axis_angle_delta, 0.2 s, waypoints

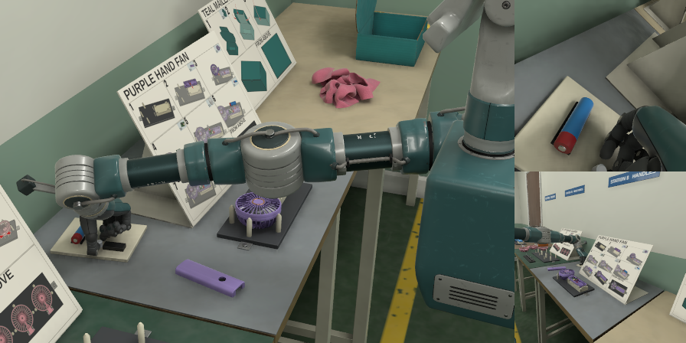R 708 -16 5, 0 0 -100, 22 -98 0, 11, tips 17 29 106, 18 66 108, 6 43 74, -10 40 66, -21 39 60. Base. Camera -3 941 783, 34 -82 -47, -92 -39 1

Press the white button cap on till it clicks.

position: 0.1 0.0 0.0; gripper: 0.4; thumb: 0.0 0.5 0.0; index: 0.0 -0.5 0.0; middle: 0.0 0.0 0.0; ring: 0.0 0.0 -0.1; little: 0.0 0.0 0.0
base: 0.0 0.0 0.0
